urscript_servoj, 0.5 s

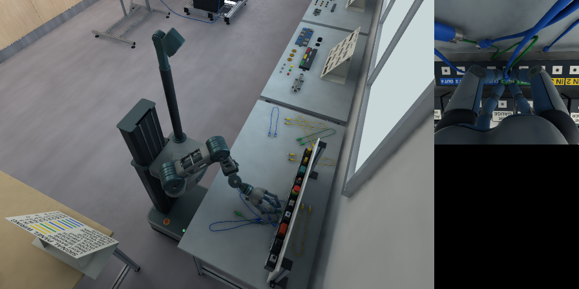R joints 71 -116 55 117 59 -36 19, 623 1 83, 94 -4 -33, 26 69 68, 23, tips 0 -22 157, 22 0 157, 0 20 157, -20 0 156. Torso joints 579. Base. Camera 589 -611 1385, -27 53 -81, 90 44 -1
servoj([1.2468, -2.0215, 0.9598, 2.0395, 1.0259, -0.6364, 0.3372])
rq_move(219)
set_thumb([0.000, -0.022, 0.157])
set_index([0.022, 0.000, 0.157])
set_middle([0.000, 0.020, 0.157])
set_ring([-0.020, 0.000, 0.156])
set_torso([0.579])
set_base([0.000, 0.000, 0.0000])

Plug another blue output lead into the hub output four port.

servoj([1.2488, -2.0257, 0.9563, 2.0431, 1.0275, -0.6341, 0.3389])
rq_move(230)
set_thumb([0.000, -0.019, 0.156])
set_index([0.017, 0.000, 0.156])
set_middle([0.000, 0.016, 0.156])
set_ring([-0.017, 0.000, 0.156])
set_base([0.000, 0.000, 0.0004])
